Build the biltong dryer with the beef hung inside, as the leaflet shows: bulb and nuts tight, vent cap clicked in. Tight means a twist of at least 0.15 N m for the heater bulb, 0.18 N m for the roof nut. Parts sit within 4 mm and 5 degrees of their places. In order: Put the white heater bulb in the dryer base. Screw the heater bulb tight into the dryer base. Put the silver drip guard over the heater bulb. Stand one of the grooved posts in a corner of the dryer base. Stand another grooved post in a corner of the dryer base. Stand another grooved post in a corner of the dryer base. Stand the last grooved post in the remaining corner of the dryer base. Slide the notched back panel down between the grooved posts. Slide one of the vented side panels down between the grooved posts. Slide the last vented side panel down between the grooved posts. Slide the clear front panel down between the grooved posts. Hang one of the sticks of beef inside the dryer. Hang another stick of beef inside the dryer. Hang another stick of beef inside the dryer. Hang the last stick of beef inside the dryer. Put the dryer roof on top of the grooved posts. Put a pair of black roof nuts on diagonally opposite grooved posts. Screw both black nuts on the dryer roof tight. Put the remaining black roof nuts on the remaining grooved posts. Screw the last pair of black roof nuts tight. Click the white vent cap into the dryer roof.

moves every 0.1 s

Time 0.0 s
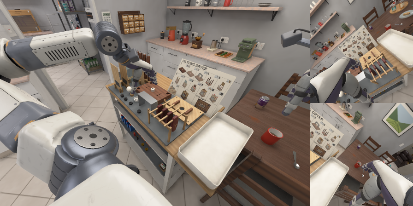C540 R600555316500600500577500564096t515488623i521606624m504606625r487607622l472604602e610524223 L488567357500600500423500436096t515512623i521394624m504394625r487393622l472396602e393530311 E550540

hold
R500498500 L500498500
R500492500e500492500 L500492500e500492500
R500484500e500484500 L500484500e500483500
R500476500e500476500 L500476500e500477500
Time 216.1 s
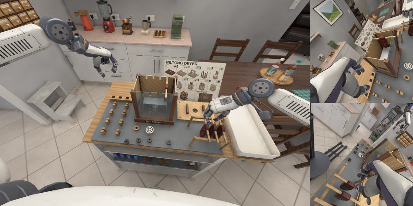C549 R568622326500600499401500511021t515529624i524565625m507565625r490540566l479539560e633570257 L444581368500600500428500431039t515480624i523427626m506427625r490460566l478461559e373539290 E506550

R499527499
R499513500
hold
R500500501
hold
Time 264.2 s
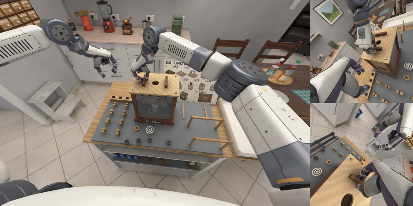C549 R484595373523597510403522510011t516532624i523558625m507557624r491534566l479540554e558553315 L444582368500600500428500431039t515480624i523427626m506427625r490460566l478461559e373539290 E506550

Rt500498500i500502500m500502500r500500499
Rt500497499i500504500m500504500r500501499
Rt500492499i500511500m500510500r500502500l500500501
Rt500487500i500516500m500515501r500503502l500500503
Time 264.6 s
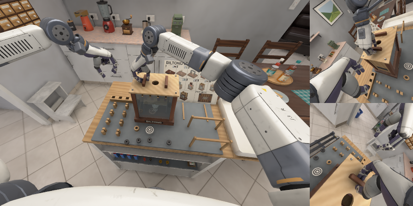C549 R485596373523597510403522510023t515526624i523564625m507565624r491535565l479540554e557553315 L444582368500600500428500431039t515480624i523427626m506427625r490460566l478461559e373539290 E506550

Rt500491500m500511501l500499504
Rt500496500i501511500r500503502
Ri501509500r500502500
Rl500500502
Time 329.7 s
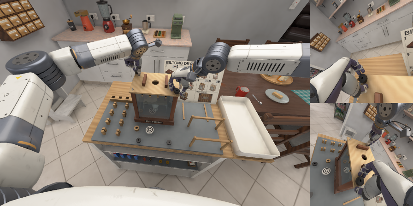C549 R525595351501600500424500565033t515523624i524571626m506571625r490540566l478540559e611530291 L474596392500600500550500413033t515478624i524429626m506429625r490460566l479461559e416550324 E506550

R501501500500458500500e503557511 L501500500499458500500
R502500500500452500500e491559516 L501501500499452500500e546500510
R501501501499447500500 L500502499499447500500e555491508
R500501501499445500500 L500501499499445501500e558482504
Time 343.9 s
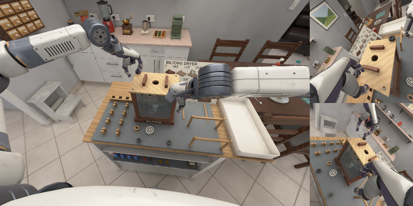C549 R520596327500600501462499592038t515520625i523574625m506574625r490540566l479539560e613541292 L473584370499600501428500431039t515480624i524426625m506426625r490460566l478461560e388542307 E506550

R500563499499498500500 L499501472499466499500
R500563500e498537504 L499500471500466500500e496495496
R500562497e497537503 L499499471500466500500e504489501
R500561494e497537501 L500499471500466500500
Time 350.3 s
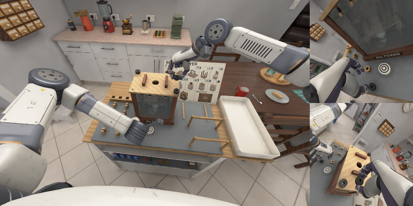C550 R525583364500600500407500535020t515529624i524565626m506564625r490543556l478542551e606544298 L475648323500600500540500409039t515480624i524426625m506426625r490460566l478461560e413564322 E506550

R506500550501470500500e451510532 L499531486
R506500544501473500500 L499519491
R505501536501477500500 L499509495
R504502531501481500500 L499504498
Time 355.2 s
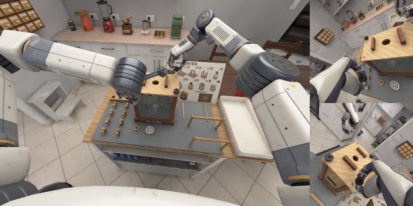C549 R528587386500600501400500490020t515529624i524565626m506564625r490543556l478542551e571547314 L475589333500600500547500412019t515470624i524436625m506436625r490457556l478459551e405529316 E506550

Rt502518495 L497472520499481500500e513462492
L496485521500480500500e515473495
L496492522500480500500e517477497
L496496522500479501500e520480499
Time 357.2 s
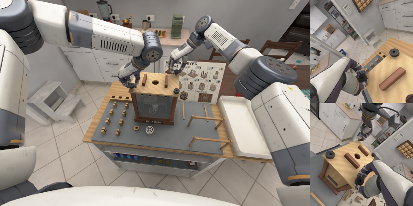C550 R529592386500600500400500490020t515529624i524565626m506564625r490543556l478542551e571550314 L471592357500600500597500475019t515470624i524436625m506436625r490457556l478459551e425517318 E506550

R501509500 L500508499
R500506499 L500506500
R500505500 L500505500
hold
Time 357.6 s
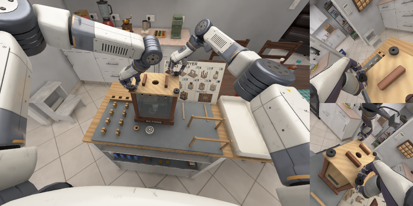C549 R529595386500600501400500490020t515529624i524565626m506564625r490543556l478542551e572552314 L471595357500600500597500475019t515470624i524436625m506436625r490457556l478459551e425519319 E506550

hold
Lt502480494i498511497m500510496
hold
R500501500
R500501500500506500500 L500501500500506500500
R501501500500517500500 L500501500500516500500e492495496
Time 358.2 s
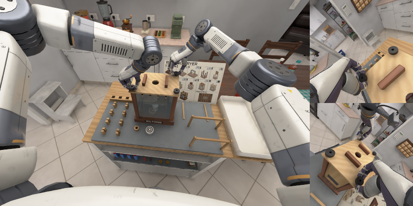C549 R529595386500600500400500495020t514529624i524565626m506564625r490543556l478542551e573552313 L471595357500600500596500470019t516470624i524436625m507436625r490457556l478459551e425519319 E506550

R501501500500531500500e548501487 L500501500500530500500
R501501500500543500500 L500501500499543500500t500481494i498510497m499508497
R501501500500549501500 L500501499499549500500
R500501500501550501500e538484482 L499501500500550500500e461500484
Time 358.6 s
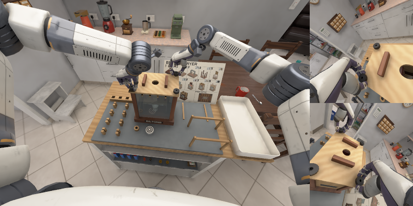C549 R529595386501600500413501548020t514529624i524565626m506564625r490543556l478542551e590551308 L471595357500600499566500425019t516470624i524436626m506436625r490457556l478459551e416517316 E506550

R500501500501548501500 L499501500500548500500
R500501500500545500500 L499501500500545500500e460504481
R500501500500545501500 L500501500500545499500
R499501500500546500500t504517495m500493497e495486501 L500501500500547499500e459511478
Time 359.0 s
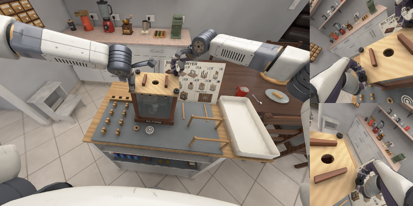C549 R529595385500600500456500590020t514529624i524565625m506564625r490543556l478542551e597542304 L471595357499600500511500401019t516470624i524436626m506436625r490457556l478459551e401518309 E506550

R499501500500550500500e488499506 L499501500500550499500
R499501500500551500500 L499501500500551499500
R500501501500548500500 L499501500500547499500
R500501501500543500500t503518495i498489497 L500501500500543499500
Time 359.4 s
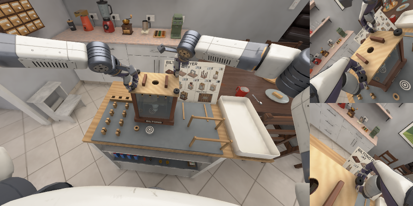C549 R529595385500600500518500598020t515529624i524564625m507564625r490543556l478542551e591541307 L471595357499600500449500414019t515470624i524436626m506436625r490457556l478459551e388524301 E506550

R500501500500542500500t503519494 L500501500500541500500
R500501500500540500500 L500501501500539499500e490525500
R500501500499540500500t504518495 L500501501500539499500e491536504
R500501500499542500500 L500501501500542499500e496547510
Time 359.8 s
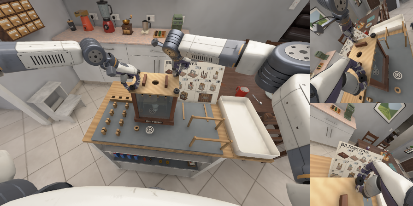C549 R529595385500600501566500576020t515529624i524564626m507564625r490543556l478542551e578540311 L471595357500600500413500451019t515470624i524436626m506436625r490457556l478459551e383532300 E506550

R500501500499547500500 L500501501499547500500e505546516
R499501501499549500500 L500501501499549500500
R500501501499550500500 L500501501500550500500
R500501500499545500500 L501500500500545499500
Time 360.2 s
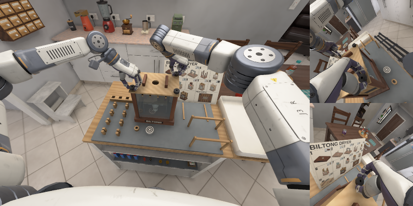C549 R529595385500600500598500521020t515528625i524564626m507564625r490543556l478542551e559543315 L471595357500600500401500513019t515470624i524436626m506436625r490457556l478459551e387546307 E506550

R500501499500530500500t504517495i498491497m500494498 L501500500500530500500
Rt503515496i499493498m500495499 L501500500499513500500
R500501499500502500500t503513497m500496499
Rt503515496m500495498
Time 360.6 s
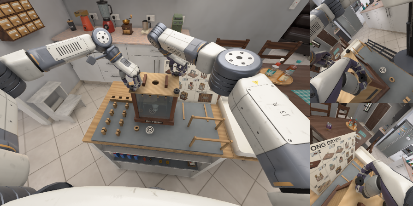C549 R529595385500600501600500503021t515528625i524564626m507564625r490543556l478542551e549546315 L471595357500600500405500532019t515470624i524436625m506436625r490457556l478459551e392548311 E506550

R500501500t503516495i498491497m499494498
Ri498492497 Lt501483495i498509497
R500501500500498500500t502508498i499496499m500497499 L501500500500498500500t500492498i499504499m500504499e499496499
R500501500500495500500t500499500i501500500m501500500 L500500500501495500500t500501500i501500500m500499500
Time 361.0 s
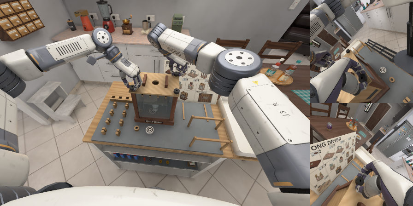C549 R529595385500600500600500504021t515528624i524565626m506564625r490543556l478542551e549546315 L471595357500600499405500530020t515471624i524436626m506436625r490457556l478459551e392548311 E506550

R500500500500486500500t500497500i500502500m501503500e518494501 L500501500501486500500t500502500i500498500m500497500
R500501501500475500500t500495500i500504500m500504500 L500501500500475500500t500504500i500496500m500496500
R501501500500464500500t500494500i500507500m500507500r500498502l500499502e544487498 L500500500500464500500t500505500i499493500m500494500r500501502l500501502e479492482
R501500500500456500500t500496500i500505500m500505500r500499504l500499503 L500499500500456500500i500494500m500496500r500503504l501503503e480480479
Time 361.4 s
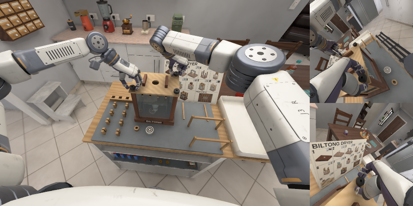C550 R529595385500600500592499539033t515522624i524570626m507570625r490542557l478541552e560543314 L471595357500600500400500495031t515476624i524430626m506430625r490458557l478459552e387546306 E506550

R501498499500452500500t500499500i500502500m500502500r500498507l501498506 L501499499500453500500i500497500r500502506l500502505
R501499499499453500500l500499504 L501499499500453500500r500501503
R500499500500456501500r500500504l500500503e544497489 L501499499500455500500r500500502l500500502
R500500501500457501500r500500502l500500502 L500500500500457500500m501500500r500500502l501500502
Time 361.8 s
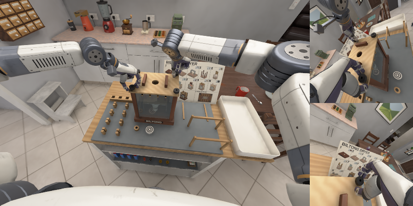C549 R528595385500600500552500585034t515522624i524571626m507571625r490541563l478540557e578540311 L471595357499600500421499438034t514477624i524429626m506429625r490460562l478461556e382538301 E506550

R500501501500456501500r500500502 L500501501500456500500e504494503
R500501500500456500500 L500501501500455500500r500500502
R501500500500455500500r500500502l501500501e531506487 L501500501501454500500r500500502l500500502
R501500501500453501500r500499501e526503488 L501499501501452500500r500500502
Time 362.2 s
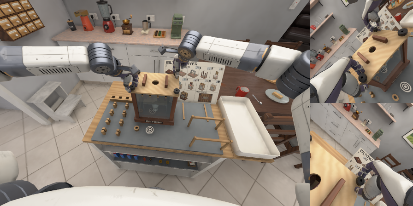C549 R529595385501600500495500600034t515522624i524571626m507571625r490541565l479540559e591542306 L471595357500600500469500405034t514478624i524429626m507429625r490460564l479461559e385535303 E506550

R501500501500451501500r500499501 L501499501500450501500r500500502
R501500502500451501500l500499501 L501500501500450501500
R500500501500453501500 L500501501500452501500
R501500502500454501500 L500501501500453501500e540494524
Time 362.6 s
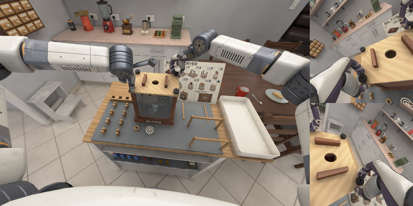C549 R529595385500600500437500578034t515522624i524571626m507571625r490540566l479539560e597546304 L471595357500600501532501405034t515478624i524429626m507429625r490460566l479461559e397532312 E506550

R499500501500453500500 L499500500499452501500
R499500501500452500500e473528514 L500500499499452501500e542495520
R500500500500453500500 L500501499499453500500e542487515
R500502500499456500500 L500501500499456501500e542476509
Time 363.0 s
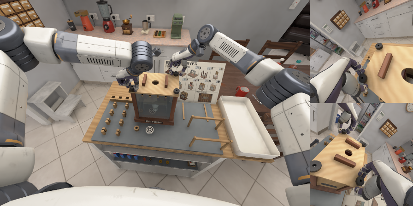C549 R529595385500600500404500527034t515522624i524571626m507571625r490540566l479539560e589556308 L471595357501600501581500442034t515478624i524429626m507429625r490460566l479461559e412530319 E506550

R500500501500458500500 L500500500499458501500e541472504
R499500500500467500500 L500499499499467501500e532478501
R499499499501482500500 L500499499500482500500
R500499499500494499500
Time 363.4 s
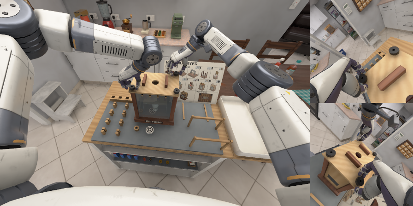C550 R528595385499600500400499491034t515522624i524571626m507571625r490540566l479539560e572554313 L471595357500600500597500475034t515478624i524429626m507429625r490460566l479461559e424521320 E506550

hold
hold
hold
hold
hold
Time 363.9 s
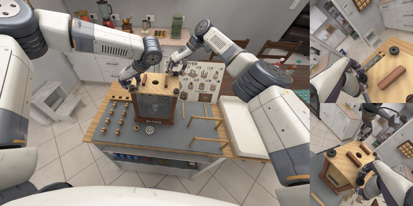C549 R529595385500600500401500490034t515522624i524571626m507571625r490540566l479539560e571553314 L471595357500600500597500475034t515478624i524429626m507429625r490460566l479461559e424521320 E506550

R499500500501501500500t500505500i500494500m500495500 L500500500500501500500t500495500i500506500m500504500
R499500501501503500500 L500500501500502500500
R499500501500505500500t500505500i500494500m500495500 L500500501500504500500i500506500m500505500
R500500500500506500500t500505500i500495500m500495500 L500500501500506500500t500496500i500505500m500505500
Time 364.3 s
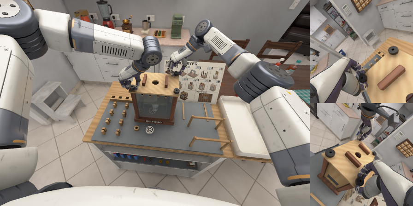C549 R528595386500600500400500493025t515526625i524566626m507566625r490540566l479539560e573554313 L471595357500600500596500472025t515473624i524434626m507433625r490460566l479461559e424521320 E506550

R500500500500513500500t500505499i499497499m500498499 L500500500500514500500t500496500
R500501500500525500500t502516495i498492497m499493497r500500498l500501498 L500500500500525500500t501495499i499504499m500501499
R500501500500537500500t503526491i498488496m499489495r500500497l501500497 L500500500500537500500t502484495i498508497m499505497r500500498l500499498e476493490
R500500500500545500500i498488496r500500497l501501497 L500500500500545500500t502475491i498513495m499510495r500500497l501500497
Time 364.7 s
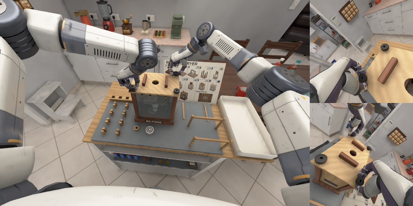C549 R528595386501600500403501522020t515529624i524564625m506564625r490540564l479539558e584556310 L471595358500600500584500445021t516472624i524436626m506435624r490460566l479461559e419520318 E506550

R500500500500549501500t503526491i498486496m500489496r500500497l501501497 L500500500500549500500m499510496l501499497
R499500500501549501500t504525491r500500497 L499499500500549499500t501476491i498515495m500511496r500500497l501499497e458501481
R499500500501548501500t504524492r500500497l500500498 L499499500500548499500r500500497
R499500500500549501500t504522492i498488496m499490496r500500497l500500498 L499499500500548499500l500500498
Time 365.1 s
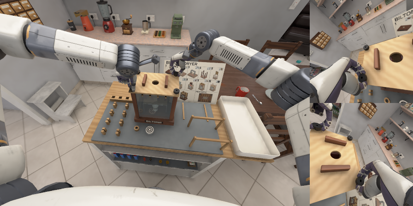C549 R528595385501600501436500577019t514529624i524563625m507564625r490540561l479540555e597552304 L471595357500600500533500406019t515470624i524436625m506436624r490460561l479460555e403520311 E506550

R500500500500550501500t504521493i498490496m499491496l500500498 L500499500500549500500t501478492i498514495r500500497l500500498e459512477
R499500501500551500500t504519494i498490497m499492497r500501497l500501498 L500499500500550499500t501479493i498513496m500510497l500500498
R499500501500549500500t504518495i498491497l500501498 L500499500500548499500t501480493r500499497l500499498e467512478
R500500501500546500500 L500500500500545499500i497512496m499510496l500499498
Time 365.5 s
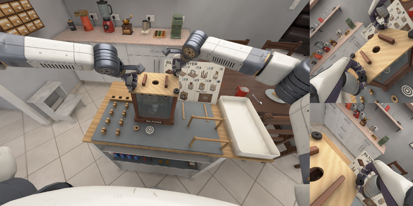C549 R528595385500600500495500600019t514529624i524563625m506564625r490541558l478541552e593547306 L471595357499600500469499405019t515470624i525436625m507436625r490460558l479460553e389525303 E506550

R500500501500545500500m500493497r500501499l500501499 L500500501500544499500t501482494i497511496m499509496
R500500501500543500500t504518494 L500499501500542499500t501483495i498511497r499499499l500499499
R500500500499542500500 L500499501500541499500m500508497e490521498
R500500500499542500500r499501499 L500499501500541499500t501481494e494534505
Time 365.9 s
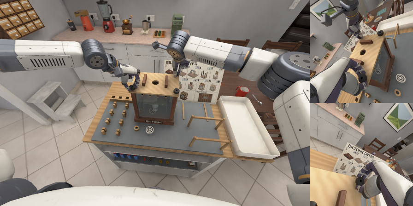C549 R528595386500600501549499587020t514529624i524563625m506563625r490541557l478542551e582546311 L471595357499600500423500436019t514471624i524437626m506436624r490458557l478458551e384531300 E506550

R500500501499544500500 L500499501500543500500t501481494r500499499e498543510
R500500501499546499500t504520494i498490497m500492497r499501499 L500499501500546500500t501482495i498509497m500507498e506543515
R500500500499547500500 L500500500500548500500t501483495r500499499
R500500500499547500500 L500500500500547499500
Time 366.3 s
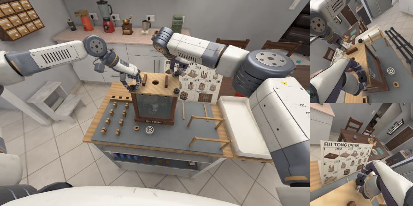C549 R529595386500600501590500544020t513529624i524563625m506563625r489542556l478542551e564546315 L471595357499600500401499489020t514471624i524437626m506436625r490458556l478458551e385546305 E506550

R500500500500545500500 L501499500500544499500t501484495m500506497
R500500499499532500500 L501499500500531500500
L501499500500515500500
Rt506519494r500501500
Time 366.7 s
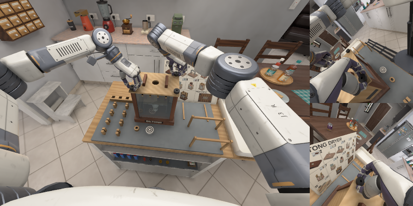C550 R529595385500600500600500503020t513529624i524563625m506564625r489542556l478542551e549548315 L471595357500600500405500532020t515471624i524437626m506436625r490457556l478458551e392549311 E506550

hold
hold
R500500500500498500500t503511497i499495498m500496498 L500499500500497500500t500490498i499505499m500504499
R500500500500493500500t500501500i500499500m500499500r500499500 L500499500500493500500t500499500i500501500m500501500
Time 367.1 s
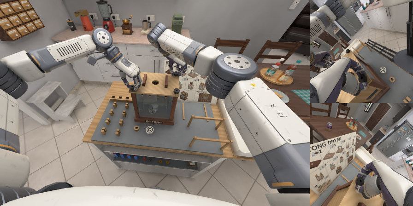C550 R528595385500600500600500504020t514529624i524563625m506564625r490543556l478542551e548548315 L471595357500600500405500531020t514471624i524437626m506436625r490457556l478458551e392549311 E506550

R500500500500482500500t499498500i500502500m500502500e525494501 L500499500500481501500t500502500i500498500m500498500
R500500500500470500500t499496500i500503500m500504500 L500500500500470501500t500504500i500496500m500496500
R500500500500459500500t500495500i500506500m500506500r500500502l500499501 L500500500500459500500t501505500i500492500m500494500r500501502l500501501e477487479
R500500499499454500500t501495500m500506500r500499502l501498503 L500500500500454500500i500493499m500494500r500501504l501502503
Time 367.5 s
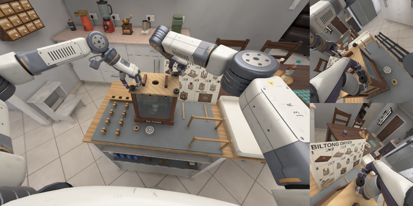C549 R528595386501600501593499538028t513524624i524567625m506568625r490542557l478542551e561546315 L471595358499600500400499496029t514476624i524432626m506432625r490458556l478458551e386547306 E506550

R501500499499452500500t501498500m501503500r500499506l501497504e552494492 L500499499501452500500i500497499m500497500l501503504e484478481
R501500499500454501500r500499504l501499505 L501500499501454500500r500501506l501501505
R501500500500457501500 L501500499500456499500e495479491
R500500500500457501500t501500500r500500502l500500503 L500501500500456499500r500501505l500500502
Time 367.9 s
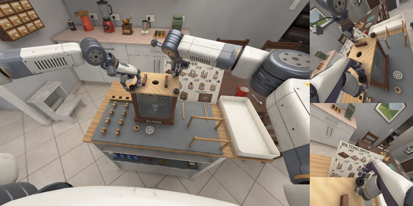C549 R528595386500600500554500584034t514522624i524571626m507571625r490541562l479540557e580545312 L471595357499600500420499440034t515478625i524429625m506429625r490459563l479460557e382539301 E506550

R500500501500456500500r500500502 L500500501500456500500r500500502l500500502e508482504
R500500501500455500500r500500502l500500502 L500500501500455500500r500500502
R501500501500454501500r500500502e528506488 L501499501500453500500t500499500r500500501l500500502
R501501500499451501500r500500502e524504488 L501500500500450500500e529488522
